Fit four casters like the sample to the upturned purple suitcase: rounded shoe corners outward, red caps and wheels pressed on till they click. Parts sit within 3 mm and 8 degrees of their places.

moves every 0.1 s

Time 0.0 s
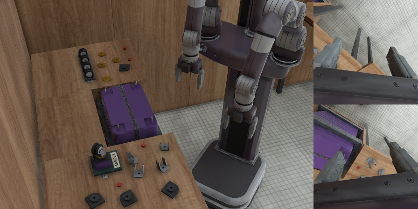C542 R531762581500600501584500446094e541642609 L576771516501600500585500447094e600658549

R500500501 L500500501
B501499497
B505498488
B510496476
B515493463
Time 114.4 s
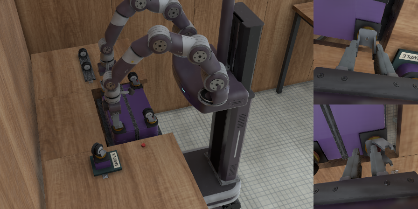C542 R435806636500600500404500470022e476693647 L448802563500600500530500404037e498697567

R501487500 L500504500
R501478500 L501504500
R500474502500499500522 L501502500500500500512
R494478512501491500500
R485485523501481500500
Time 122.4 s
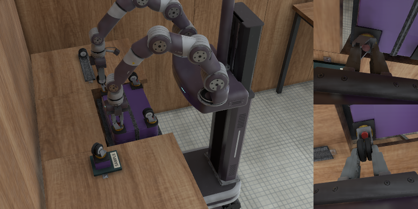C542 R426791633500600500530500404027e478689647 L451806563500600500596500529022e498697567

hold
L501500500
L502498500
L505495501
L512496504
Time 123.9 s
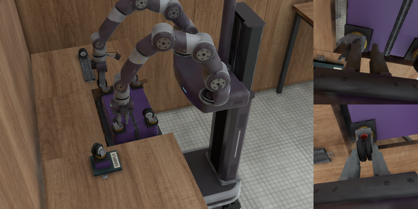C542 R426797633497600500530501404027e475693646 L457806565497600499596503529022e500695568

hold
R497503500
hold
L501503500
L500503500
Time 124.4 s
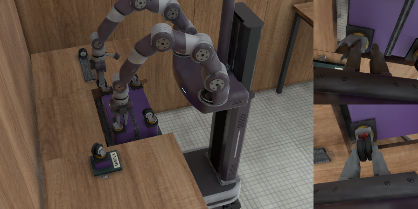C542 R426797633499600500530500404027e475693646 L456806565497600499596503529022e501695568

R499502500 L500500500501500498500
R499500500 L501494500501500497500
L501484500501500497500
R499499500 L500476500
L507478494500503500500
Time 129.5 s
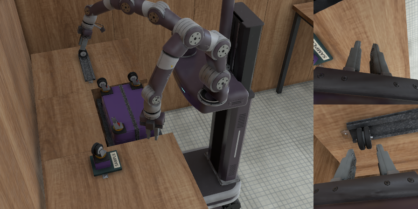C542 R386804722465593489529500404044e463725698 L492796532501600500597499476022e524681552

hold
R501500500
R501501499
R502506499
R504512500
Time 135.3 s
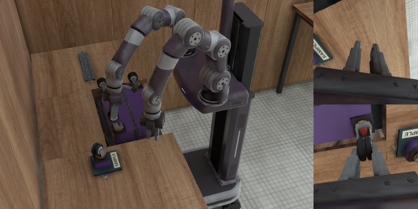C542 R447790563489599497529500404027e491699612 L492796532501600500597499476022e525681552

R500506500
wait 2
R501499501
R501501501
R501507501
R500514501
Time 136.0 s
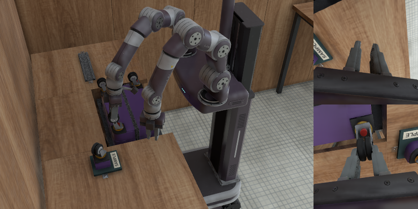C542 R447792563489599497529500404027e490700612 L492796532501600500597499476022e524681552

R500517500
R500517500
R500516500
R501519501
R501520501
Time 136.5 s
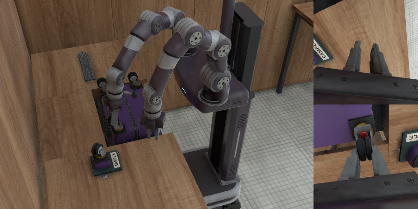C542 R446797563488599497529500404027e489703610 L492796533500600500597500476022e524681552

R502519502
R502510502
R502502502
R502500502 L499500499
hold
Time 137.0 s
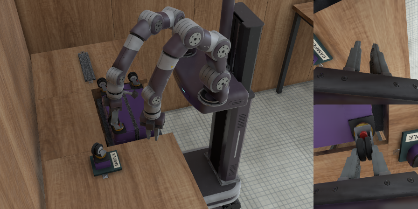C542 R446797563488599496529500404027e489702611 L492796532501600500597499476022e524682552

hold
hold
R501499501
R501497501
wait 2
R501498501500500500512
R501500501
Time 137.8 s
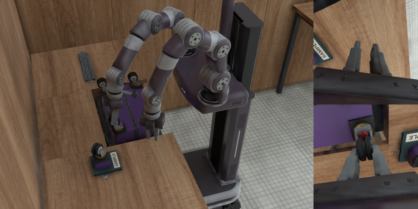C542 R446797563488599496529500404039e489702611 L492796532501600500597499476022e524681552

hold
hold
hold
R501498500
R501487500
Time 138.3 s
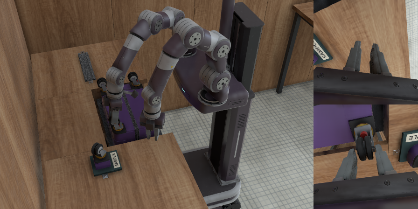C542 R446797563489599496529500404039e489702611 L492796532501600500597499476022e524681552

R501477503
R499477516500500499500
R498483531501500499500
R496489544501500499500
R495493553501500498500
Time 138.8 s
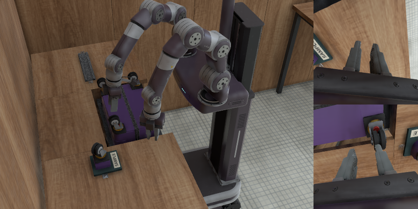C542 R445787575490599497529500404039e491693619 L492796532501600500597499476022e524681552

R495496557501500498500
R495498558501500498500
R495499558502500498500
R495499558502500498500
R495499558
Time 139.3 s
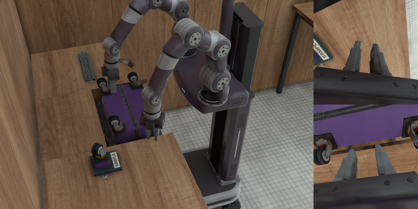C542 R443785605493600497529499404039e491684636 L492796532501600500597499476022e524681552

R495500558501500499500
R495500558502500498500e497492525
R495501558502500498500e496494524
R495501558502500498500e496496525
R495501558e497498525
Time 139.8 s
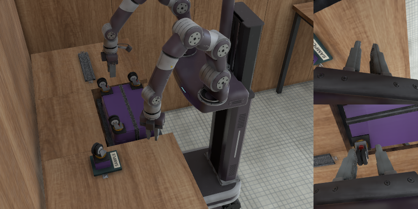C542 R440785635496600498529499404039e490680650 L492796532501600500597499476022e524681552

R496501556502500498500e496499523
R496501552e496501521
R496500541e496501517
R497500530501500499500e497501512
R499500517e498501506
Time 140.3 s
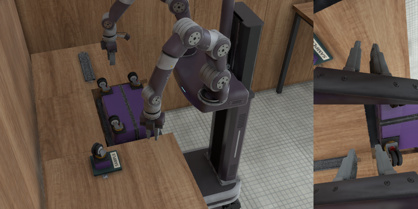C542 R437785658499600499529499404039e488680660 L492796532501600500597499476022e524681552

R500501506e499501501
Re500500499
hold
hold
hold
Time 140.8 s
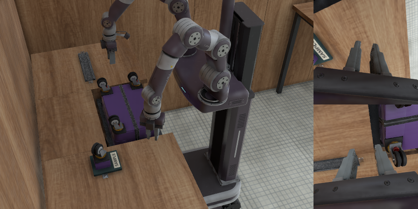C542 R437785660499600499529500404039e488680661 L492796532501600500597499476022e524681552

hold
hold
hold
hold
hold
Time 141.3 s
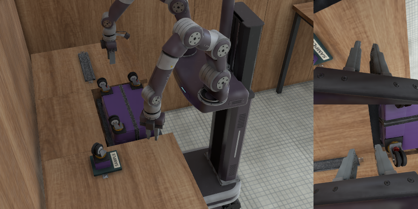C542 R437785660499600499529500404039e488680661 L492796532501600500597499476022e524681552

done
